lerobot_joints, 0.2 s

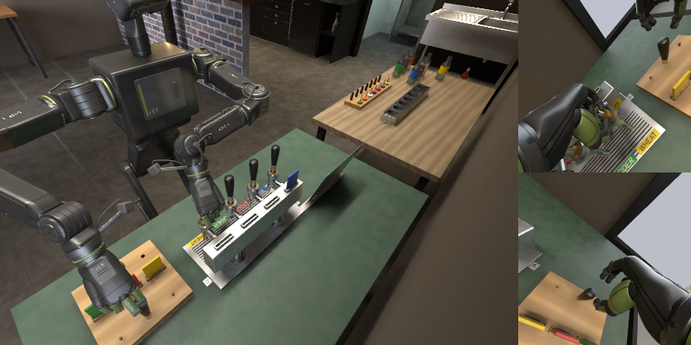R joints 110 68 -122 95 -104 43 -145, 546 -392 973, 0 1 -100, 100 1 0, 40, tips 14 19 125, 24 75 125, 6 74 125, -10 40 66, -22 39 60. L joints 86 -1 -92 84 52 -76 74, 494 -146 968, -1 1 -100, -96 30 1, 8, tips 18 -31 107, 18 -62 108, 6 -45 63, -10 -43 56, -22 -41 51. Torso joints 443. Base. Camera 903 -372 1590, -49 54 -69, 72 70 3
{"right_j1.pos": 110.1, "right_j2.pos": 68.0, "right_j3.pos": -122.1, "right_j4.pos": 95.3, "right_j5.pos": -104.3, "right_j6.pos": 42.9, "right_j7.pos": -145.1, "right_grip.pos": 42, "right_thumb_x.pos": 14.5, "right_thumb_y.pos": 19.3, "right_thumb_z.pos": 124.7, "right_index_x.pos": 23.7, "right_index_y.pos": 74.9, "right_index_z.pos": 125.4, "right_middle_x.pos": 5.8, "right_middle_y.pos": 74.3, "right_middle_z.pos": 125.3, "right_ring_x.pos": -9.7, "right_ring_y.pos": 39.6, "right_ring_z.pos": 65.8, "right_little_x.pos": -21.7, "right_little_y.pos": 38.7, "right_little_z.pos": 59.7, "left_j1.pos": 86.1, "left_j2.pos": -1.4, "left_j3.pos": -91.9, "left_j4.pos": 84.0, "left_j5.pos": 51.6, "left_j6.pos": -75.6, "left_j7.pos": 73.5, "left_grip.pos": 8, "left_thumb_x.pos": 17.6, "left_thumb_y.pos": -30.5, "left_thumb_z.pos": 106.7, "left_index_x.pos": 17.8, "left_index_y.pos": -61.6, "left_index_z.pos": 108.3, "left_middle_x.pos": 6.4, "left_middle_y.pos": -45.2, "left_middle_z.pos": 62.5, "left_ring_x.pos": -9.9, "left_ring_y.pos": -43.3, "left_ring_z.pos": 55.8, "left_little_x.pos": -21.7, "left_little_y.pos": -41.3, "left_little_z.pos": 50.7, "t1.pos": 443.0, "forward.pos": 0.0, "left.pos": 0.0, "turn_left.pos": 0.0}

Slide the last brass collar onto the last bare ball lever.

{"right_j1.pos": 107.9, "right_j2.pos": 67.9, "right_j3.pos": -122.4, "right_j4.pos": 95.5, "right_j5.pos": -106.6, "right_j6.pos": 40.9, "right_j7.pos": -143.2, "right_grip.pos": 42, "right_thumb_x.pos": 14.5, "right_thumb_y.pos": 19.0, "right_thumb_z.pos": 124.7, "right_index_x.pos": 23.7, "right_index_y.pos": 74.3, "right_index_z.pos": 125.4, "right_middle_x.pos": 5.8, "right_middle_y.pos": 74.4, "right_middle_z.pos": 125.2, "right_ring_x.pos": -9.8, "right_ring_y.pos": 39.8, "right_ring_z.pos": 65.0, "right_little_x.pos": -21.5, "right_little_y.pos": 38.6, "right_little_z.pos": 59.7, "left_j1.pos": 86.1, "left_j2.pos": -1.4, "left_j3.pos": -91.9, "left_j4.pos": 84.0, "left_j5.pos": 51.6, "left_j6.pos": -75.5, "left_j7.pos": 73.5, "left_grip.pos": 0, "left_thumb_x.pos": 17.6, "left_thumb_y.pos": -32.5, "left_thumb_z.pos": 105.7, "left_index_x.pos": 17.8, "left_index_y.pos": -58.6, "left_index_z.pos": 107.3, "left_middle_x.pos": 6.4, "left_middle_y.pos": -45.2, "left_middle_z.pos": 62.4, "left_ring_x.pos": -10.0, "left_ring_y.pos": -43.5, "left_ring_z.pos": 55.6, "left_little_x.pos": -20.9, "left_little_y.pos": -40.5, "left_little_z.pos": 51.4, "t1.pos": 443.0, "forward.pos": 0.1, "left.pos": -0.1, "turn_left.pos": 0.0}
